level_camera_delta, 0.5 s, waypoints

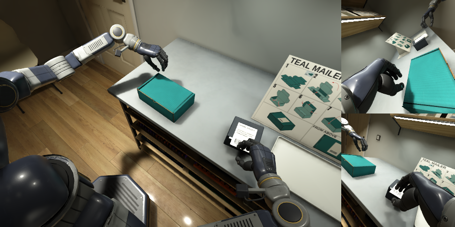R 219 559 242, -21 83 52, 28 -45 85, 25, tips 15 27 124, 21 67 125, 4 67 125, -13 68 121, -27 70 109. L -64 543 673, 41 91 -12, -87 42 26, 16, tips 15 -32 125, 21 -62 126, 4 -62 125, -13 -63 121, -28 -65 109. Base. Camera 1505, -2 80 59, 100 3 0

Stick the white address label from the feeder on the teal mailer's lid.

R512540520555521476501t500500500i500500500m500500500r500500500l500501500 L500500500500500500499t500500500i500500500m500500500r500500500l500500500 B500500500
